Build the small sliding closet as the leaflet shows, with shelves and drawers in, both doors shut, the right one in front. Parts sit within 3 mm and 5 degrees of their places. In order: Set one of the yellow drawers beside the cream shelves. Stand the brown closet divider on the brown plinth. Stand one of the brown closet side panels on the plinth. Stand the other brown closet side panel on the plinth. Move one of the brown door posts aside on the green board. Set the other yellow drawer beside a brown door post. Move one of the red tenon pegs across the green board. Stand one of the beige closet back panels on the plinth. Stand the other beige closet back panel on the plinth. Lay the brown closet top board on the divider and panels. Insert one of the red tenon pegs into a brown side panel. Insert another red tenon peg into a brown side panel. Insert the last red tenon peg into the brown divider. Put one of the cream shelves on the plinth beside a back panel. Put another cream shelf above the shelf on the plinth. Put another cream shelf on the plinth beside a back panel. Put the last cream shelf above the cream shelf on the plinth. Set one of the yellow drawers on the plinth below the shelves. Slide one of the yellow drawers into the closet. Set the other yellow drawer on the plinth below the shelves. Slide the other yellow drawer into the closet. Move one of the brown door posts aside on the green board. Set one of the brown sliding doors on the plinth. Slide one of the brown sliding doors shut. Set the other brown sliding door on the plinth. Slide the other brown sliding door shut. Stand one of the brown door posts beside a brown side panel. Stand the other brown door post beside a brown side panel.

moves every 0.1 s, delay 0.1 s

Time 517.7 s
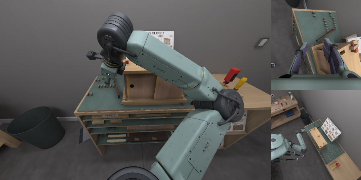C537 R467555344459574554528454584048e565560301

R503480485505497518500
R503480485505497518500
R503481486504497518500
R503481486504497518500
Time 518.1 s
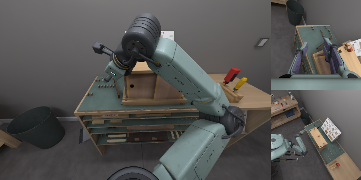C537 R468548338442559556535456583048e570573298

R503481487504497517500
R502486490503498513500
R501492494502499508500
R501496497501499504500
